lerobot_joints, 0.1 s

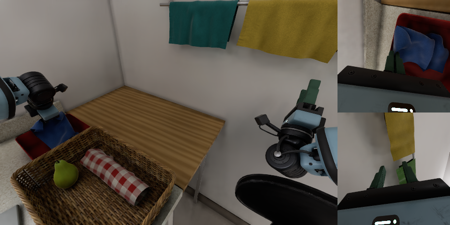R joints 133 34 -143 108 -23 -112 37, 604 -301 1205, 72 -33 62, -56 26 79, 45. L joints 132 63 -122 84 64 -76 1, 562 588 1024, 25 53 -81, -33 -74 -59, 3. Torso joints 456. Base. Head 10 35. Camera 170 15 1390, 81 14 -57, 17 -99 0
{"right_j1.pos": 132.9, "right_j2.pos": 33.6, "right_j3.pos": -142.8, "right_j4.pos": 108.1, "right_j5.pos": -22.7, "right_j6.pos": -112.4, "right_j7.pos": 37.0, "right_grip.pos": 41, "left_j1.pos": 132.5, "left_j2.pos": 63.4, "left_j3.pos": -122.0, "left_j4.pos": 84.1, "left_j5.pos": 64.4, "left_j6.pos": -76.3, "left_j7.pos": 0.6, "left_grip.pos": 2, "t1.pos": 456.5, "forward.pos": 0.0, "left.pos": 0.0, "turn_left.pos": 0.0, "pan.pos": 9.9, "tilt.pos": 35.0}

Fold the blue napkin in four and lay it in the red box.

{"right_j1.pos": 132.9, "right_j2.pos": 33.7, "right_j3.pos": -142.9, "right_j4.pos": 108.1, "right_j5.pos": -22.7, "right_j6.pos": -112.4, "right_j7.pos": 37.0, "right_grip.pos": 41, "left_j1.pos": 133.2, "left_j2.pos": 63.7, "left_j3.pos": -121.7, "left_j4.pos": 85.0, "left_j5.pos": 64.3, "left_j6.pos": -77.4, "left_j7.pos": 0.6, "left_grip.pos": 0, "t1.pos": 456.5, "forward.pos": 0.0, "left.pos": 0.0, "turn_left.pos": 0.0, "pan.pos": 9.8, "tilt.pos": 34.8}
